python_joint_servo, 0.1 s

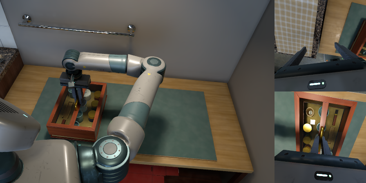R joints 88 39 -88 113 -92 91 94, 554 -171 125, 0 0 -100, 35 94 0, 11. L joints 100 42 -83 90 -83 103 -131, 648 275 280, 0 0 -100, 0 -100 0, 128. Torso joints 682. Base. Camera -227 -185 1015, 64 -24 -73, -27 -96 8
right.servo_j([1.528, 0.683, -1.543, 1.968, -1.601, 1.585, 1.645])
right.gripper.move(0.011)
left.servo_j([1.745, 0.730, -1.451, 1.568, -1.441, 1.804, -2.280])
left.gripper.move(0.128)
torso.move(0.682)
base.move(0.000, 0.000, 0.000)

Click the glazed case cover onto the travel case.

right.servo_j([1.514, 0.683, -1.550, 1.971, -1.622, 1.573, 1.648])
right.gripper.move(0.000)
